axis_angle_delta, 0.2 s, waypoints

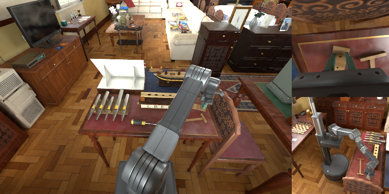R 625 -454 30, 0 0 -100, -100 6 0, 27. Base. Head 0 43. Camera -84 -3 796, 73 0 -68, 0 -100 0

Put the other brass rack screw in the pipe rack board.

position: 0.0 -0.1 0.0; gripper: 0.0
base: 0.0 0.0 0.0
